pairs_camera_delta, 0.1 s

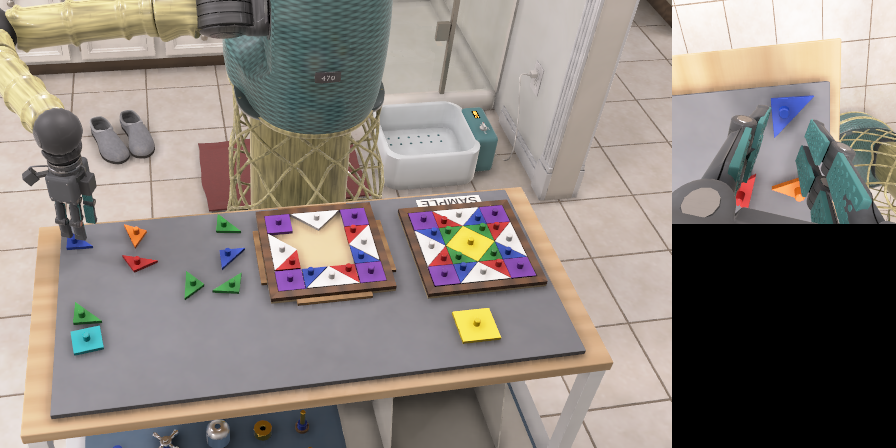R -525 -3 1726, -4 73 68, 19 -66 72, 40. Base. Camera 2124, 6 -73 -68

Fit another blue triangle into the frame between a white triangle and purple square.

position x=-28 y=+3 z=+7 rotation rx=-0.2 ry=+0.8 rz=+1.9 | base forward=+0 left=+0 turn_left=+0.0
